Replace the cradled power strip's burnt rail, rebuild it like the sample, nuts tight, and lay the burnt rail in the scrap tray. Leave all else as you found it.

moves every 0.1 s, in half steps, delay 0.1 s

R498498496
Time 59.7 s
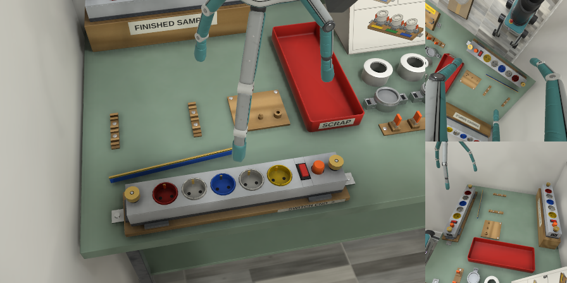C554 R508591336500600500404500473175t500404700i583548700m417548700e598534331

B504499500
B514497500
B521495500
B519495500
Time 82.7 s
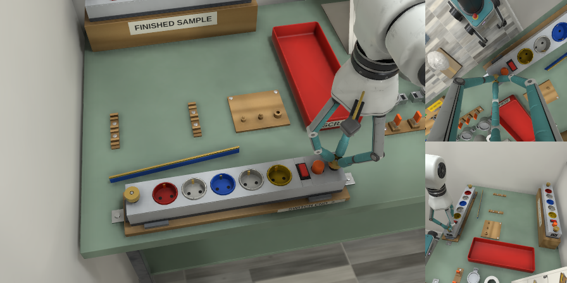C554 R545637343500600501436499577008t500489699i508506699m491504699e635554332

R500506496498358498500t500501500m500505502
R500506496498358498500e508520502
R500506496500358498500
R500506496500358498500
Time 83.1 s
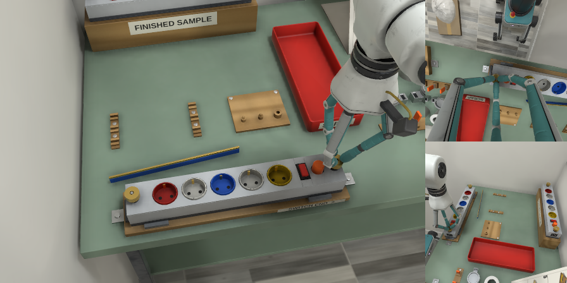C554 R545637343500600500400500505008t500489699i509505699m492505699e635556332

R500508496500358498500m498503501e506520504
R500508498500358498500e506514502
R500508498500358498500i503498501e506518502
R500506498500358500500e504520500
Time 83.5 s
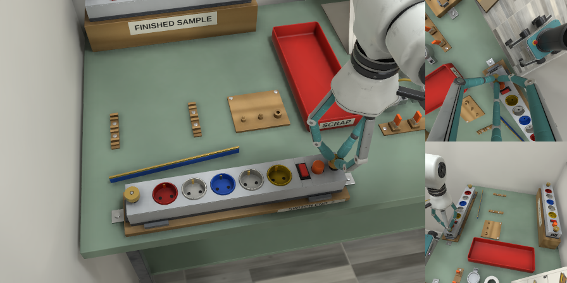C554 R545637343500600500436500423008t500490699i509506699m492506699e635559333

R500506498500356500500
R500506498500356500500m497502501e504518500
R500506498500358498500m496502502
R500506498500358498500
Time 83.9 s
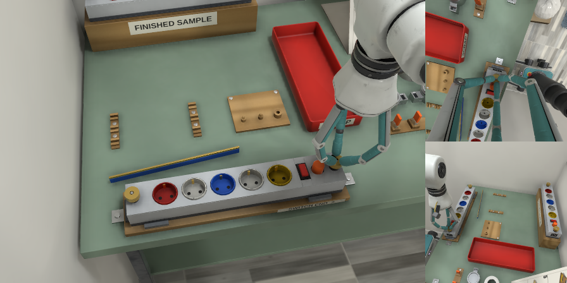C554 R545637343500600500514500401008t500490699i509506699m492506699e636561333

R500506498500358500500m496501502e506518500
R500506498500358500500t500499501
R500506498500358500500i503497502m496501502
R498508498500366500500m496501502e506516500
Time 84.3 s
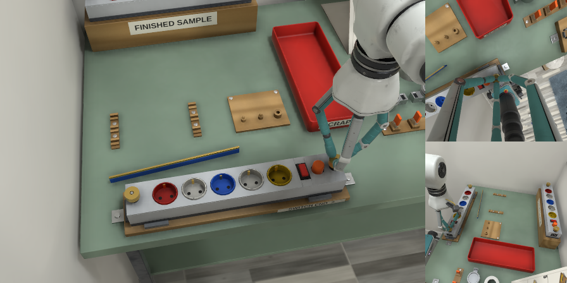C554 R545637343500600500575500434008t500490699i509506699m492506699e636562334

R498508498500404500500t500499500
R498508498500446500500m496501501
Rt500499500i503500501
hold
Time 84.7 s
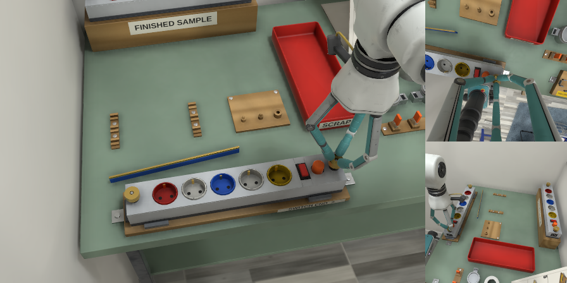C554 R545637343500600501600500491009t500489700i509503700m490506700e636564334

hold
Ri503502501
R500504496
R500496496i503503501m498500502
R500492496500526500500
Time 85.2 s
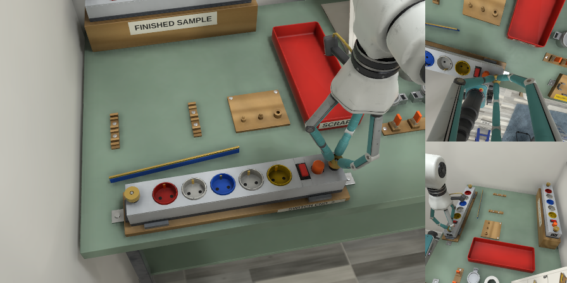C554 R545637343500600500600500492009t500489700i510503699m490506699e636564334

R500492496500570500500i502503501
R498494496500608500500i499501500e506492496
R498496498500630500500i498500499m501500499
R498498498500638500500i498499499m502499498e504486494
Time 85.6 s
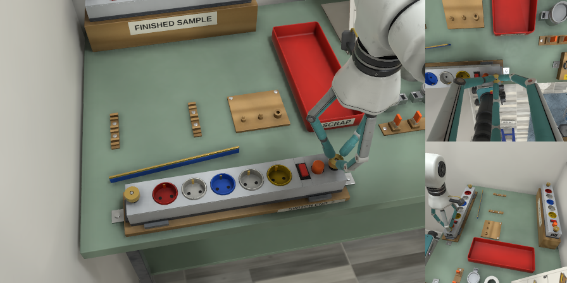C554 R545636343500600500588500453012t500489700i511506700m488506701e636563334

R498498498500640500500
R498498496500642500500
R498500496500642500500i499500500e506488496
R498500498500642500500
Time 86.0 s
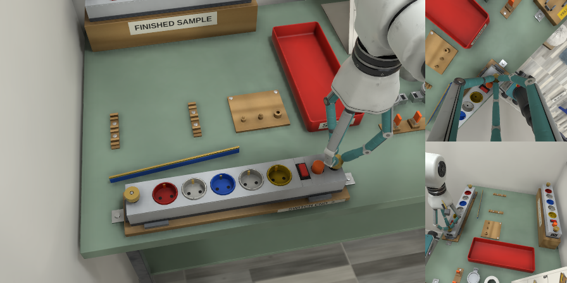C554 R545636343500600500525500403009t500489700i510505699m490505699e636561333

R500498498500640500500
R500496496500640500500e502486494
R500498498500640500500
R498498498500642500500
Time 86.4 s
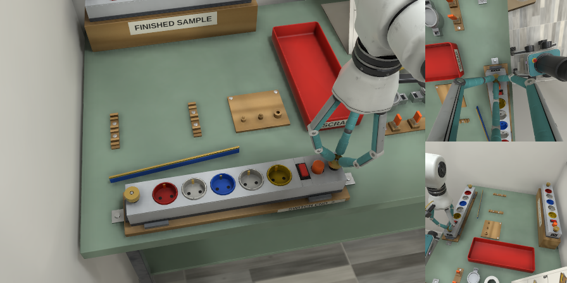C554 R545636343500600500446500416009t500489700i509506699m491505699e636558333

R498498498500642500500e500490496
R498498498500642500500
R498498498500640500500e502486494
R498498496500640500500
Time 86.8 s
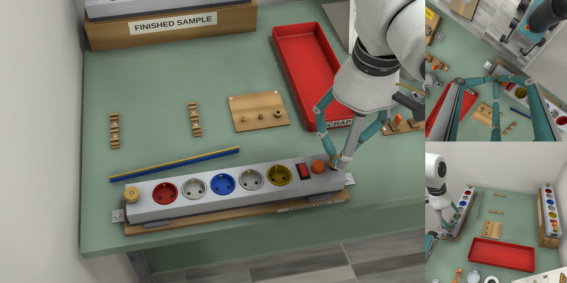C554 R545636343500600500401500483009t500489700i509506699m490505699e635556332

R498498498500640500500
R498498498500642500500e500486494
R500498498500642500500
R500498498500642500500
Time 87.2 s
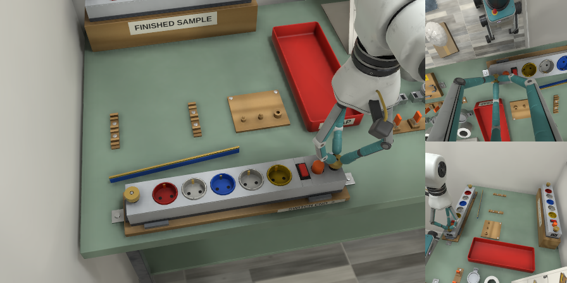C554 R545636343500600500421500561009t500489700i509506699m490505699e635553332

R500496498500640500500e502484492
R498498496500640500500
R498498496500640500500
R498498496500642500500e502488494
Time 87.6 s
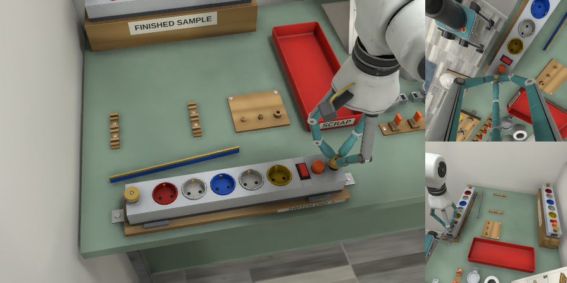C554 R545636343500600500501500600009t500489700i509506699m490505699e634550330

R498498498502642500500
R498496498502642500500e500482492
R500498498500640500500
R500498498500616500500e500484492
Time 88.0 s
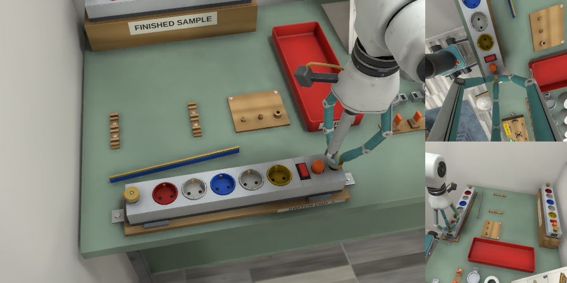C554 R545636343500600500568500574009t500489700i509506699m490505699e634547330

R498498498500572500500
hold
hold
R500498498
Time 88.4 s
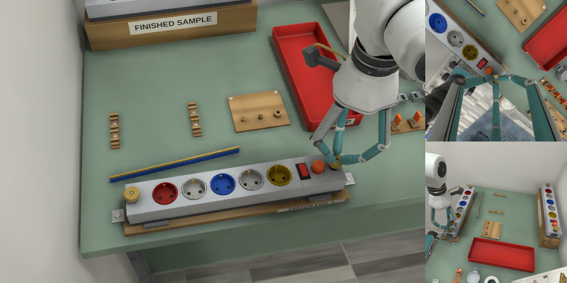C554 R545636343500600500592500540009t500489700i509506699m490505699e633545329

hold
hold
R500506496
R498512496500494500500
R498512498500454500500
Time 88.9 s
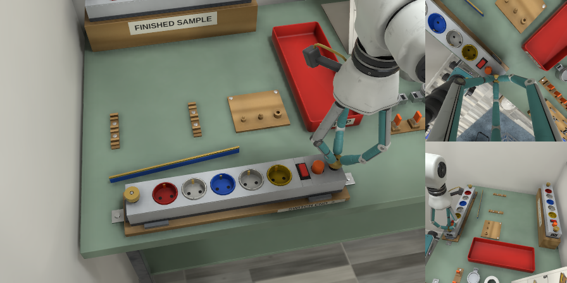C554 R545637343500600500592500540009t500489700i509506699m491505699e633545329

R498506498500410500500
R498506498500378500500m501501501e508520504
R500506498500364500500i502499501
R498506496500360500500t500501500i502499501
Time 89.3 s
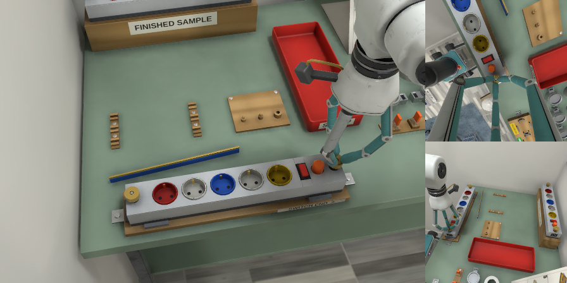C554 R545637343500600500561500579009t500489700i508506699m490504699e634547330

R498506496500358500500m501502501
R498506496500358498500i503498501e506524506
R498506496500358498500m501503501
R498506496498358498500t500501499e506518504
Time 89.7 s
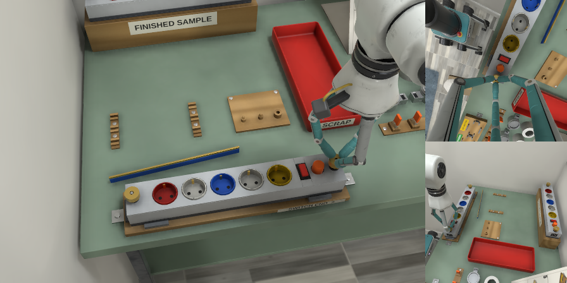C554 R545637343500600501484499599008t500489700i508506699m491504699e635550331

R500506496498356498500
R500506496498356500500i504498502m501504502e510522501
R500506496500358500500
R500506496500358500500e506520502
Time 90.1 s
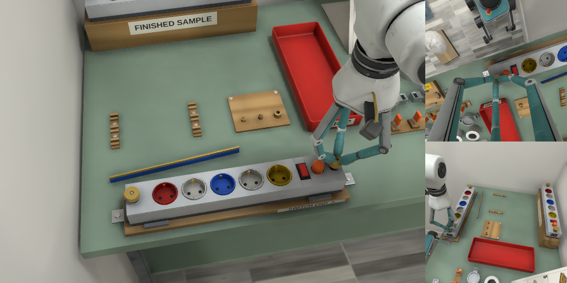C554 R545637343500600500416499555007t500490699i509506699m491504699e635553331

R498508496500358498500m500505501
R498508496500358498500t500499500
R500508496500358498500i503498501m499505501e502520504
R500508496500356498500m498505501e502518504
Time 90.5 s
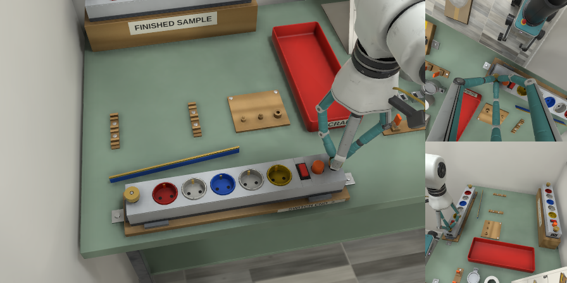C554 R545637343499600501403499476007t500490699i509505699m493505699e635555332

R500508496500356498500e504514502
R500506496500358498500
R502506496500358498500t500500501m497504502
R502506498500358498500
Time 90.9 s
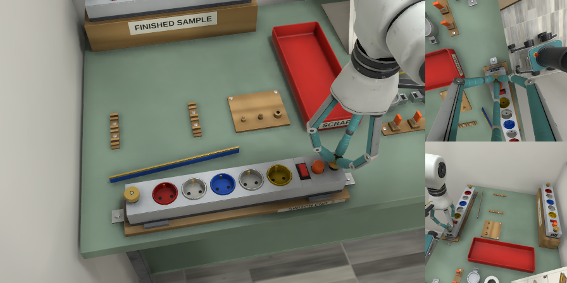C554 R545637343500600500461500408008t500489699i509506699m492506699e636558333

R500506498500358498500e506520504
R500506498500358498500m497503502
R500506498500358500500m496502502e504516500
R500506498500358500500i504497502
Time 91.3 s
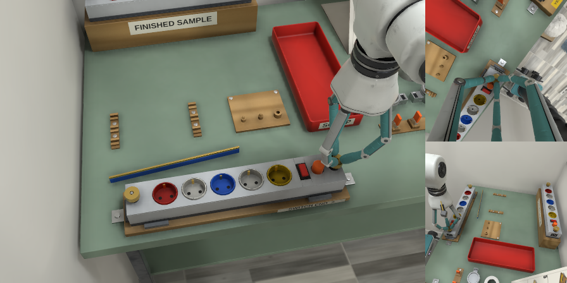C554 R545637343500600500532500405009t500489700i509506699m492507699e636560333

R500506498500358500500e506516500
R500508498500356500500
R500508498500364500500m496502501e504518500
R500508498500404500500i503499501e506510498
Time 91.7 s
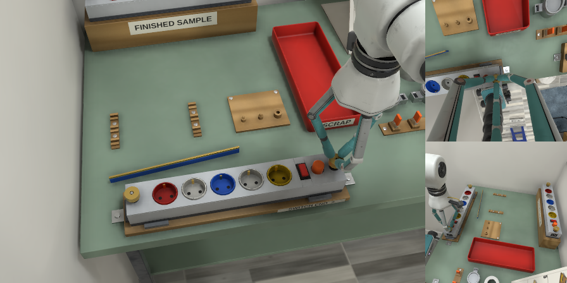C554 R545637343500600500595500468009t500489700i510503700m490506700e636562334

R500508496500448500500i503500501e506508498
Ri503501501
Ri503502502
Rm498502502
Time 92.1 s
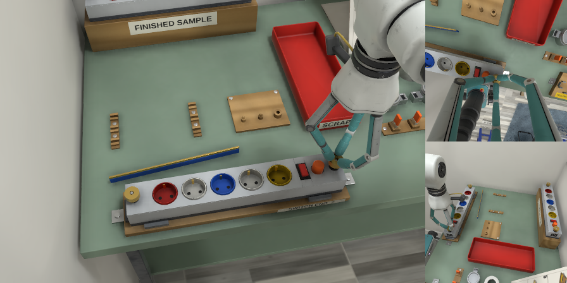C554 R545637343500600500600500490009t500489700i510503699m490506699e636563334

Ri503502502
R500504496i503503502
R500496496i502503501
R500494498500524500500m498502501
R500494498500568500500i502504501
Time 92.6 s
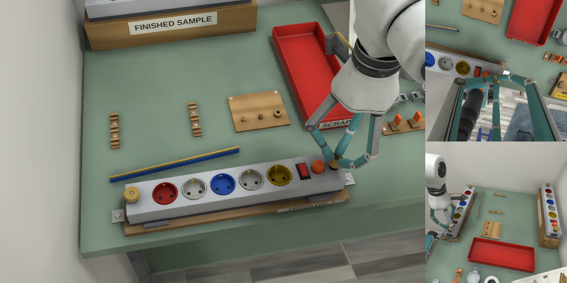C554 R545637343500600500599500490010t500489700i510504700m490506700e636562334

R498494498500608500500m501500500e502492496
R498496496500630500500i499500499m502498499
R498496496500638500500i498498499e504486494
R498498496500640500500
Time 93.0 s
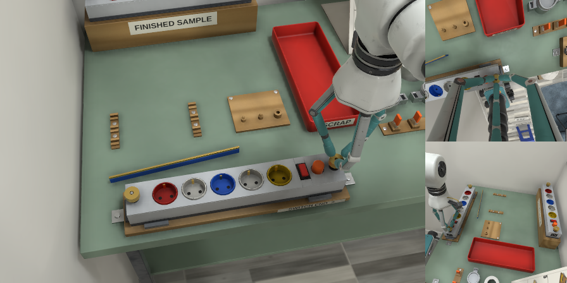C554 R545636343500600500576500435011t500489700i511507700m490506700e636561333

R498498498500640500500e502486494
R498498498500640500500i499500500
R498498498500640500500
R500498498500640500500e504490494
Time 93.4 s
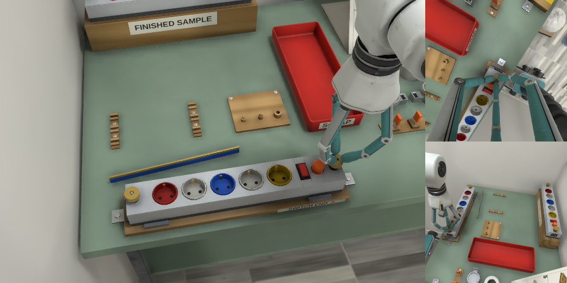C554 R545636343500600500504500400009t500489700i509505700m490506700e636559333

R500498498500642500500
R498498498500642500500e502486494
R498498496500640500500
R498498496500640500500e500484494
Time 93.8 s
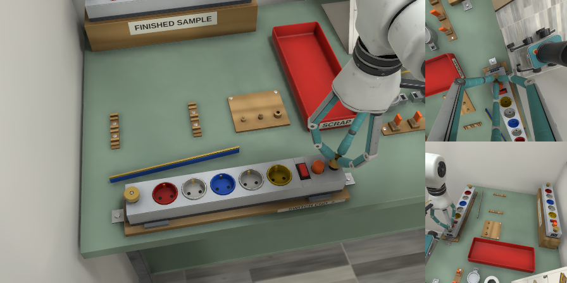C554 R545636343500600500422500437009t500489700i509505700m490506700e636556332

R498498496500640500500
R498498498500642500500
R498498498500640500500e502486494
R500498498500640500500
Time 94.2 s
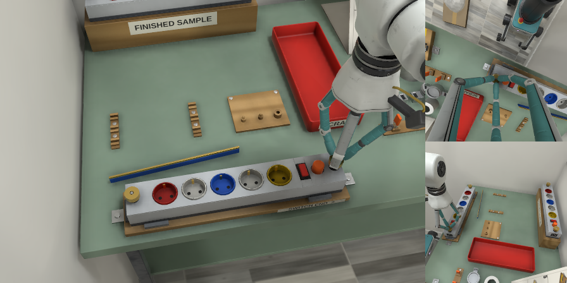C554 R545636343500600500400500504009t500489700i509505700m490506700e635554331

R500498498500640500500
R498498496500642500500e500486494
R498498498500642500500
R498498498500642500500
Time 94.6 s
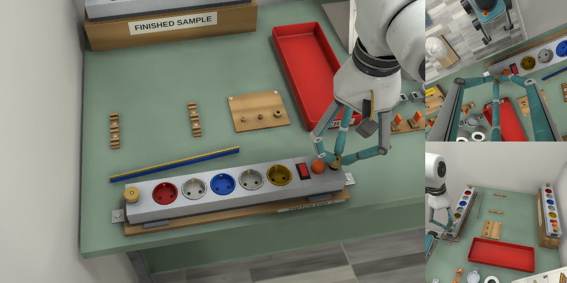C554 R545636343500600500435500576009t500489700i509505700m490506700e635551331

R500498498500640500500e502484492
R500498498500640500500
R498496498502640500500
R498498498502640500500e500482492
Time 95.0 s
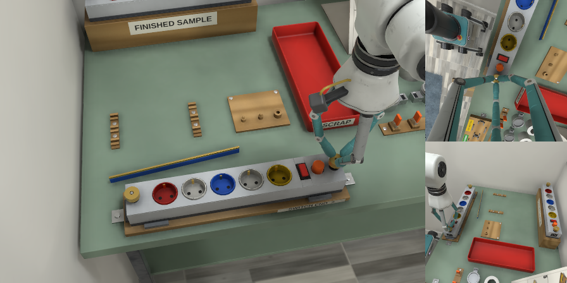C554 R545636343500600500522500598009t500489700i509505700m490506700e634547330

R498498498502640500500
R498498496500642500500
R498498496500616500500e502484492
R500498498500572500500
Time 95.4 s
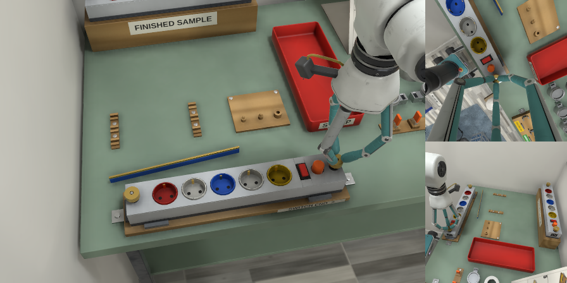C554 R545636343500600500581500559009t500489700i509505700m490506700e633544329

hold
R498498498500510500500
R498498498
hold
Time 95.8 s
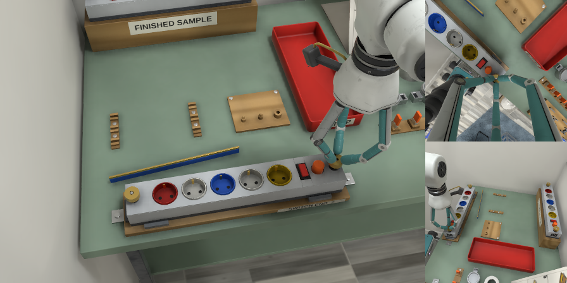C554 R545636343500600500592500540009t500489700i509505700m490506700e633542328

hold
R500504496
R498510496500492500500
R498510496500454500500
R498508498500410500500m501500500
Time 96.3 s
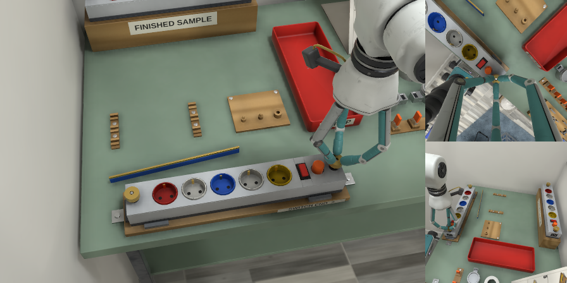C554 R545637343500600500591500542009t500489700i509506699m490505699e633543328

R498508498500376500500e510524505
R500506498500362500500e510522503
R498506498500358500500i502498501
R498506498500358500500m502502501
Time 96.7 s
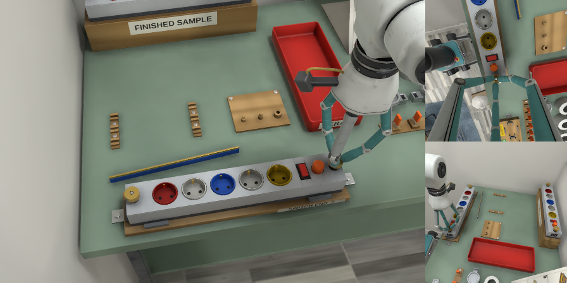C554 R545637343500600500543499590009t500489700i508506699m489504699e633545329

R498506496498356500500e510528505
R498506496498356500500m503503501
R498506496500356498500e508520504
R498506496500356498500i503499501
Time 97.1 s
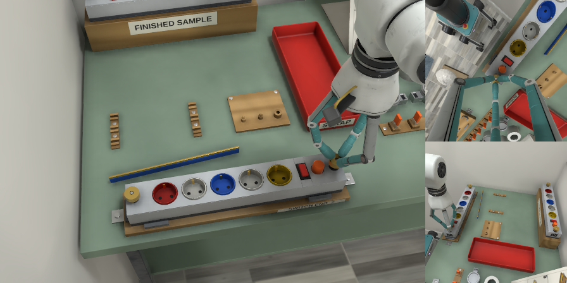C554 R545637343500600500462500593009t500489700i508505699m490504699e634549330

R500506496500356498500m503504501
R500506496498356498500e510524503
R500508496498356498500
R498508494498356498500m502504501e506520504
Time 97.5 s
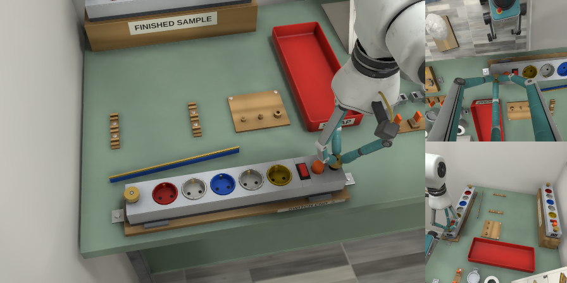C554 R545637343500600501406500535009t500489700i510506699m491504699e635552331

R500508494498356498500m502505501e510518501
R500508494498356498500e508518502
R500508496500356498500e510520501
R500508496500356498500e508526504
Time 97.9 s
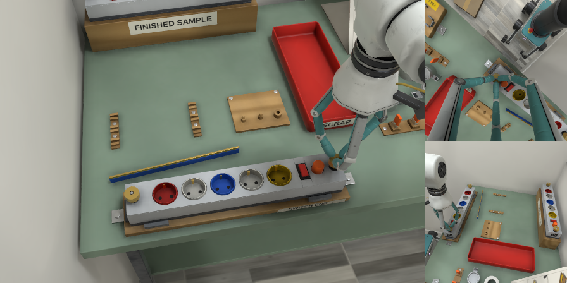C554 R545637343500600501417500445008t500489700i510505699m492505699e635555332

R500508496500356498500m500504501e508526504
R502508496500356498500e506524504
R502508496500358498500m498503501e506518502
R502508496500358498500m498502501e508518502
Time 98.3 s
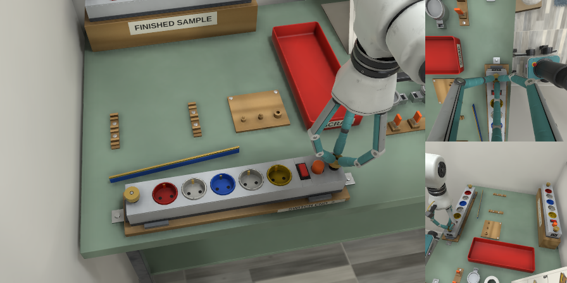C554 R545637343500600501475500403009t500489700i509506699m493507699e635557332

R500508498500356498500i501498501m497502501e504518502
R500506498500364498500m497501501e506518502
R500506498500402500500
R500506498500446500500m497501501
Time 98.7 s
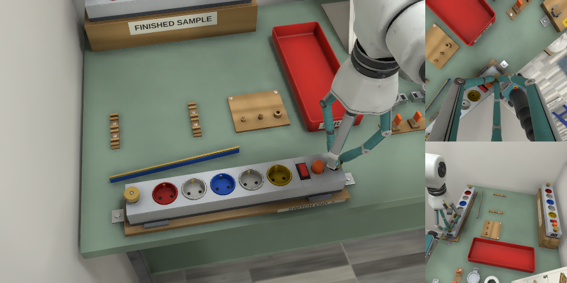C554 R545637343500600500552500415009t500489700i509506699m492507699e635559333

Ri503498502
hold
Rm497500502
hold
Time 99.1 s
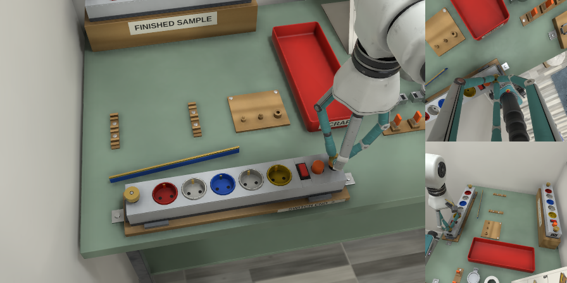C554 R545637343500600500564500423008t500489700i508505699m492506699e636559333

R498504498t500495500i509501502m492503502
R498498498t500490499i516505501m485506501
R498496498t500490500i518506501m483507501
Ri515506501m490505500
R500500496i500502499m501500499
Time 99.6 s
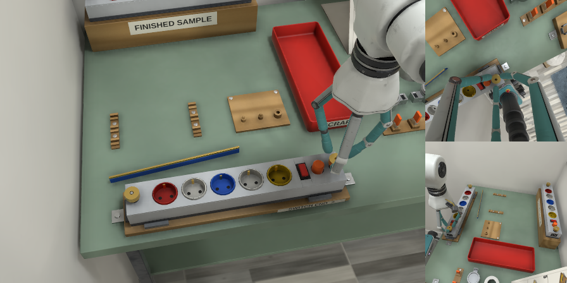C554 R545637343500600500564500423036t500479700i523510701m477512700e636559333

R498510496i495500499m504498499
R498518498i494499499m504498499
R498516498m502499500
R500510498i498500500
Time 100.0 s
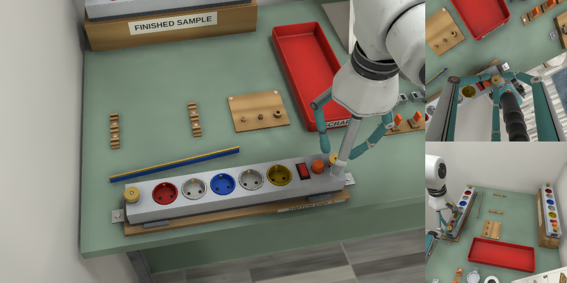C554 R545639343500600500564500423033t500478700i520511700m480511699e636561333

R500504496
hold
hold
hold
